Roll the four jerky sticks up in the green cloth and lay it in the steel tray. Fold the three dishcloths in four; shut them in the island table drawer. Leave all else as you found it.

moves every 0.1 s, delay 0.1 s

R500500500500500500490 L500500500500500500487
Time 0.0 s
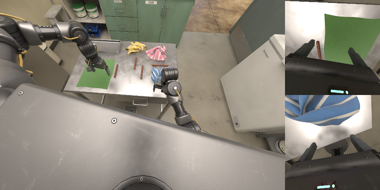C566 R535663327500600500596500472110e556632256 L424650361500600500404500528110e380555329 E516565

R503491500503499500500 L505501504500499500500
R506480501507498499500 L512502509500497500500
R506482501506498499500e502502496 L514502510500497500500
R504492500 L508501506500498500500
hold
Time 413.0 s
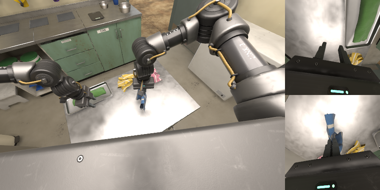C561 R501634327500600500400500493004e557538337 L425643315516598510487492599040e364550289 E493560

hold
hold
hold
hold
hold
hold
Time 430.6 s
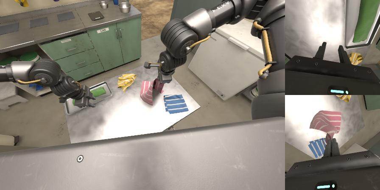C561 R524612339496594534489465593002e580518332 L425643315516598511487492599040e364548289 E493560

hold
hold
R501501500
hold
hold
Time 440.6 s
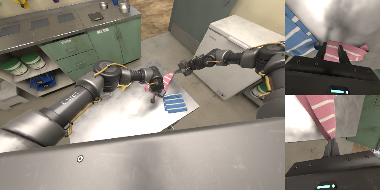C561 R565654390454581537437441551002e619560320 L530670346519595527419499559037e463577314 E493560

R500502501 L500505503
hold
hold
hold
hold
L500502502
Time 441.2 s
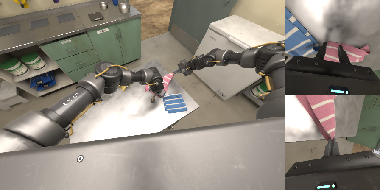C561 R565654390455581537437441551002e619560320 L530671347519595527419500559037e464578314 E493560

hold
L501504502
hold
L501505501500500500494
hold
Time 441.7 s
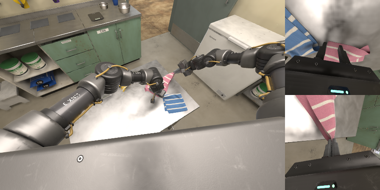C561 R565654390455581537437441551002e619560320 L530672347519594527419499559037e465578314 E493560

hold
hold
hold
hold
hold
hold
hold
hold
L501504501
hold
R500502502 L501505501
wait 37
L500504501499500500494
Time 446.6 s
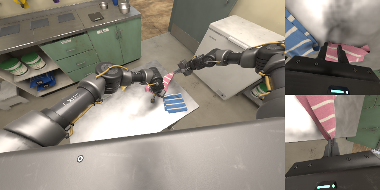C561 R565654390455581537437441551002e619560320 L530671348519594527419499559031e465578314 E493560

hold
L501505501
hold
L501505500499500499495
hold
L501505500499500500495
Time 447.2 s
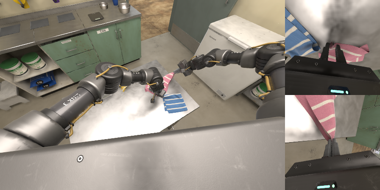C561 R565654390455581537437441551002e619560320 L530671348519594527419499559021e464578314 E493560

hold
R501502501 L501505501500501500495
hold
L500505501499500500497
hold
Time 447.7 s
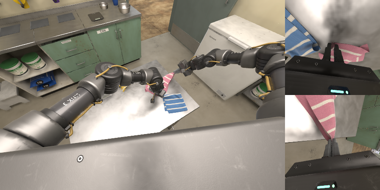C561 R565654390455581537437441551002e619560320 L530671348519594527419499559006e465578314 E493560

L500505500499500500497
hold
L500505501
hold
L500505501500500500500
L500505501500500500490
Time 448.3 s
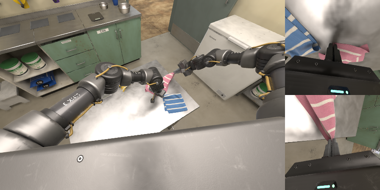C561 R565654390455581537437441551002e619560320 L530671348519594527419499559002e464578314 E493560

hold
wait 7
R499496501500501500500 L499495501500501501500
R497490500499501499500 L497486500500502501500
R496485498499501499500 L496478501500502501500
R496484496499501498500 L493476499500502501500
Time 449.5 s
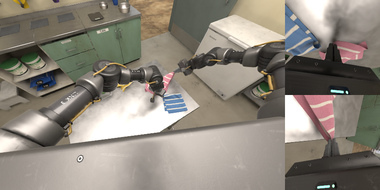C561 R564650389456582537438442552002e620557319 L529666347518595527420498560002e462575315 E493560

R495483495498501498500 L493474499501502502500
R494482495498501498500 L492475499501502502500
R493482494 L492474499501502502500e489477508
R493481493499502499500 L491474499500502501500
R493479493498504499500e505481497 L489473498501504502500
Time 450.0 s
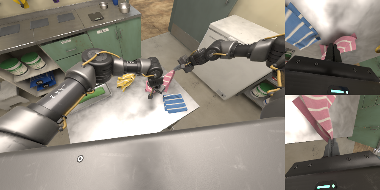C561 R561640386459584537437445555002e622550318 L525652346517594528423495563002e456565319 E493560

R493478491497505499500 L488471497501507503500
R492476489497506499500 L485470496502508503500
R492475487497507498500 L484469495502508503500
R490473486497507498500 L482468494502508503500
R489473485497506498500 L481468494502508503500
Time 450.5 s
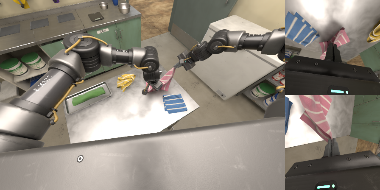C561 R557627380465586537443449564002e623542317 L517636343516594529432489572002e448553323 E493560

R489473484497506499500 L479468494502508503500e481470503
R488473483496507499500 L479469493502508503500e482462501
R488475482496507499500e495476500 L479471492501508503500e483457498
R488476482497507498500 L478473493501508503500
R488477481497507499500 L477473494501508503500
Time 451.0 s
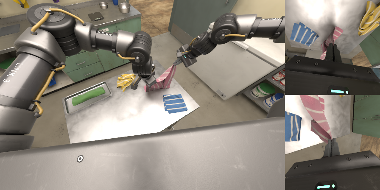C561 R551613370471588537450454573002e622531317 L506620339516594531443484580002e438535323 E493560

R486478480496508499500 L478474494502509503500
R485479478496508500500 L477475493502509503500
R485479477496509500500 L477475493502509503500e475468492
R485479475496509499500 L476476493502509503500e473463489
R484479474496508499500 L476476492502509503500e469469488
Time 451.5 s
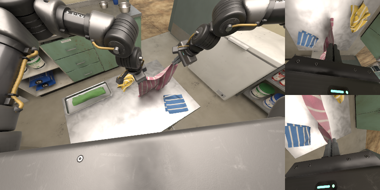C561 R545601358478591535461459582002e619520317 L495606334517593532457478588002e430521319 E493560

R485482474497508500500 L477478492501509503500e465478488
R485484476497509500500 L477480493501509503500e463483488
R484486479496509500500 L476484494502509503500e463486487
R481488481496508500500 L475487495502509503500
R481491482497507499500 L474490495501508502500
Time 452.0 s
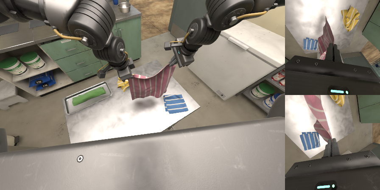C561 R535592346483593533474463589002e606508319 L482596331518593532473473592002e415511313 E493560

R481492483498506499500 L475491495501506501500
R482493484498506500500 L476493494501505501500
R483494484497506500500e465480503 L478493495501505501500
R485494486497506500500 L480493496501505501500
R485495487498505500500 L480495496501506501500
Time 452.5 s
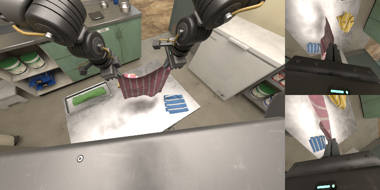C561 R526588338487594531483467593002e594500320 L470592328520593532482471594002e401510308 E493560

R485497488498505500500 L480497496501506502500
R485499489498505500500 L481498496501505501500
R490500494 L487499498501503501500
hold
hold
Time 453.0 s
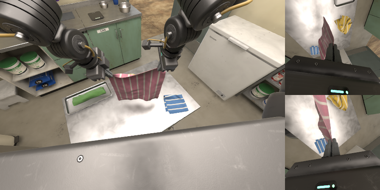C561 R520587333490595530489469594002e585497321 L462591327521592532489469595002e392510303 E493560

hold
R503501500500501500500
L502501500
hold
hold
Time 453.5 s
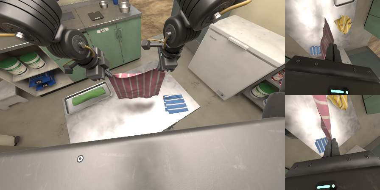C561 R519587333490595530489469594002e583496321 L461591327520592532489469595002e391510303 E493560

L500501500
hold
R503500501 L502500500
L503500500
hold
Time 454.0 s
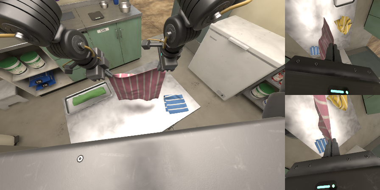C561 R520586333490595530489469595002e585496321 L462591326520592532489469595002e392510303 E493560

hold
hold
hold
hold
hold
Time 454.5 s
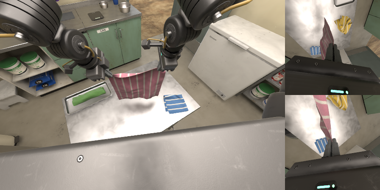C561 R520586333490595530489469594002e584496321 L462591326520592532489469595002e392510303 E493560

hold
hold
hold
hold
hold
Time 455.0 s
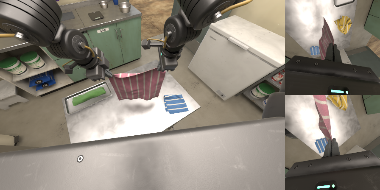C561 R520586333490595530489469594002e584496321 L462591326520592532489469595002e392510303 E493560

hold
hold
hold
hold
hold
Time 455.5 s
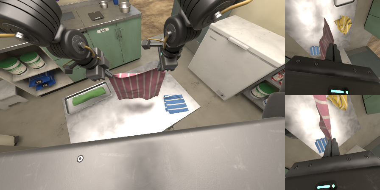C561 R520586333490595530489469594002e584496321 L462591326520592532489469595002e392510303 E493560

hold
hold
hold
hold
hold
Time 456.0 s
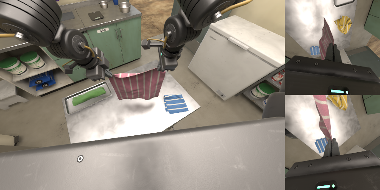C561 R520586333490595530489469594002e584496321 L462591326520592532489469595002e392510303 E493560

hold
hold
R503506486496500500500 L502504485495500500500
R505510472491500499500 L502508471491500500500e491501495
R505512466489500499500 L502510465489500500500e491501495
R504512469489500499500 L502510468489500500500e490503496
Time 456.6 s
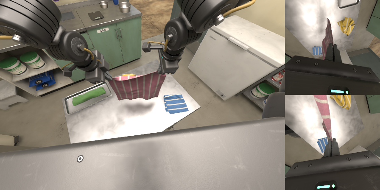C561 R520589326491597523489476597002e584497321 L462593319521595525489477597002e392510303 E493560

R504513474489500499500 L502511474489500499500e489507496
R503514479488499499500 L502512478489500499500e489509497
R503514483488499499500 L502513482488500500500e489513500
R502514486489500499500 L502512486488500500500
R502514489489500499500 L502512490489500500500
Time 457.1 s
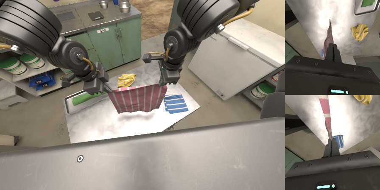C561 R521595314492600504488495599002e585502324 L462598307521597507489496599002e391514304 E493560

R502513493489500499500 L501512493490500499500
R502513499492500499500 L501513498492500499500
R501514504495500499500 L500514503495500500500
R500515508e488508506 L500514508497500500500
R500515511498500500500e489509506 L500515511498500500500
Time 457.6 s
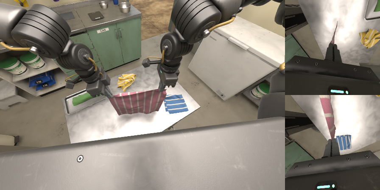C561 R521601313494599490488509599002e584509328 L462604305522597493489509599002e390521306 E493560

R500516513e489509506 L500516512
R500517514500500500500e488511507 L500517514
R500518515501500500500 L499518515501500501500
R499518516502500500500 L499518516502500501500
R499520517 L499519517
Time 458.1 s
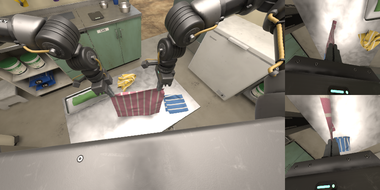C561 R521609319494599490488510599002e583516331 L461612312522597492489510599002e391528309 E493560

R499520519 L499520519502500500500
R499521520501500501500 L499521521
R499522522502500501500 L498521522
R498523523 L498523523501500500500e496514500
R498523524502500500500 L498523524502499500500
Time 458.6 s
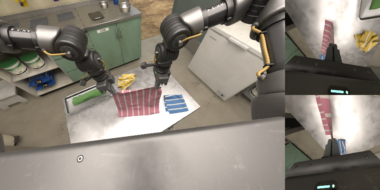C561 R519620329494599492488507599002e581524334 L460623322522597494489508599002e392535311 E493560

R498524525 L498524525
R498525527e483515506 L498525526502500501500
R498526528501500501500e483515505 L498526528
R497527530502500501500 L498527530
R497528530 L498528531501500500500
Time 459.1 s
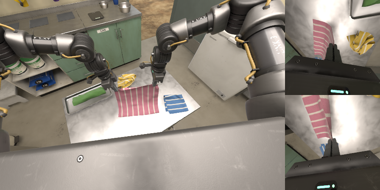C561 R518632343494600494488506599002e576533336 L459635336521598497489506599002e396544314 E493560

R497526530 L498526530502500500500
R499518519501500500500 L498517519
R500507508
L501500501
hold
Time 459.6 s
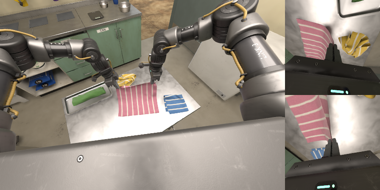C561 R517641352493600495488504599002e572538337 L457644345521598498489504599002e399548315 E493560

hold
hold
hold
R503503493504501500500 L501502493504500501500
R504504484508501501500 L502504486508500501500
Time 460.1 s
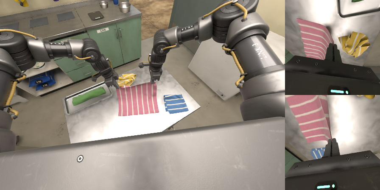C561 R517640352493600496488503599002e573538337 L457643345521598499489504599002e399548315 E493560

R505506478510500502500 L503505481510500501500
R505507478510500501500 L503506480510500501500
R505509479509500501500 L503508481509500501500e487505493
R504511480509501501500 L503510481509500502500
R504512478509500501500e486508502 L503511480509500502500
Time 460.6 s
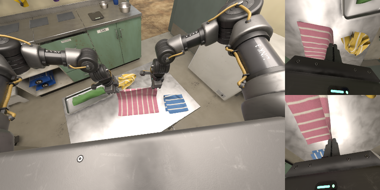C561 R518643342492599513489486598002e576541337 L458646336519597515488487598002e394551313 E493560

R504514475510500501500e481509502 L504513478509500501500
R505517474510500501500 L504515477509500501500
R504520474509500501500 L504517476509500501500
R504520476509500501500 L504517478510500502500
R504520478509500501500e474534500 L503518481509500502500
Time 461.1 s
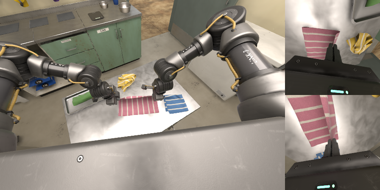C561 R520651330490595529489470595002e569550338 L460653325518593531489471595002e395560313 E493560

R503520481507500501500 L503517483507500501500
R503519483505500501500 L503516484505500501500
R503519484505500501500 L503516485505500501500
R504519485505500500500 L503516486505500501500
R503519486505500500500 L503515487504500500500e494521490
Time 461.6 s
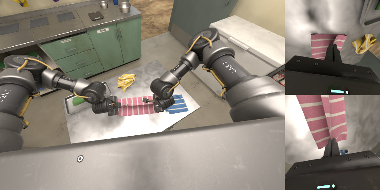C561 R521661320488591539490460591002e560565336 L460662316516590541489460591002e397573311 E493560

R502518488504500500500 L503514488504500500500
R502518489504500501500e463517491 L503515489504500501500
R503516492504500501500e465514490 L503513491504500501500
R503511495503500500500e473510493 L503508495
R501505499
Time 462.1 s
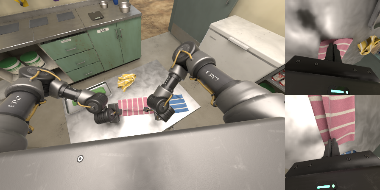C561 R522668314487588545490453588002e547573333 L461669311515587547490454588002e397581307 E493560

hold
hold
R502502501
hold
hold
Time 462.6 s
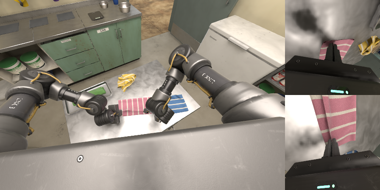C561 R521669314488588546490453588002e547574332 L461669311515587548490454588002e396582307 E493560

L503498498
hold
L503498499
hold
hold
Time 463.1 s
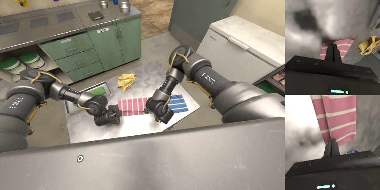C561 R521669314488588546490453588002e547574332 L461669311515587547490454588002e397582307 E493560

R501501501500500500510 L503499499501500500510
R501501500500500500506 L503499498500500500506
R501501499499500501510 L503499496500500500510
L504498496
R502501499499500500510 L504498495499500500511
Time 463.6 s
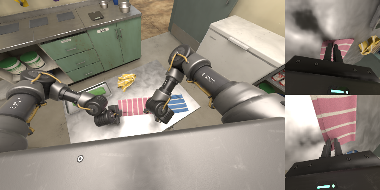C561 R522669313488588545490454588006e548574333 L461669310516586548490453588009e397582307 E493560

R502501498 L504498495
R502501498499499500505 L503497495499500501505
R501500497498499500500 L503497494498500500500
R501498498497500500505 L504496494497500500505
R502497497496500500500 L503495493496499500500
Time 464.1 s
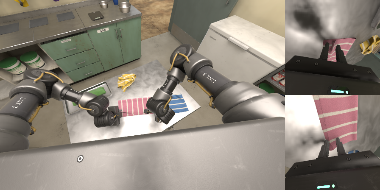C561 R522668312488589543489456589028e548573333 L462668307516588546490456589027e399581309 E493560

R502495497496500500500 L503493493496500500500
R502491496495500500500 L504488494495500500500
R502485496494500499500 L503483494494500500500
R502482496492500499500 L503480495493500499500
R502481498493500499503 L502480496493500500505
